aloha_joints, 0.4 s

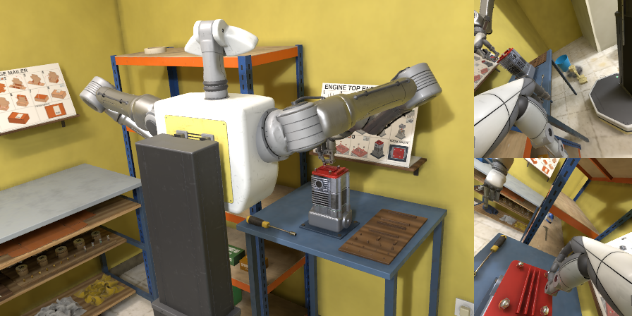R joints 91 48 -109 89 -39 22 129, 623 -13 245, 0 8 -100, 30 95 8, 0, tips 18 43 122, 19 62 124, 7 49 68, -12 46 60. L joints 17 102 -67 141 81 -16 -36, 311 360 116, 0 0 -100, -30 95 0, 74, tips 9 10 133, 16 -112 134, 6 -47 81, -11 -43 72. Torso joints 875. Base. Camera -827 -788 817, 73 61 -31, 62 -78 -8
[0.296, 1.779, -1.173, 2.461, 1.405, -0.273, -0.627, 0.71, 0.009, 0.010, 0.133, 0.016, -0.112, 0.134, 0.006, -0.047, 0.081, -0.011, -0.043, 0.072, 1.591, 0.831, -1.907, 1.553, -0.680, 0.380, 2.257, 0.00, 0.018, 0.043, 0.122, 0.019, 0.062, 0.124, 0.007, 0.049, 0.068, -0.012, 0.046, 0.060, 0.875, 0.000, 0.000, 0.000]

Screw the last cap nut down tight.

[0.296, 1.778, -1.173, 2.460, 1.408, -0.274, -0.629, 0.71, 0.009, 0.010, 0.133, 0.017, -0.113, 0.134, 0.006, -0.047, 0.081, -0.011, -0.043, 0.072, 1.590, 0.829, -1.906, 1.549, -0.679, 0.382, 2.255, 0.05, 0.017, 0.035, 0.122, 0.018, 0.067, 0.124, 0.007, 0.047, 0.073, -0.011, 0.045, 0.065, 0.875, 0.000, 0.000, 0.000]
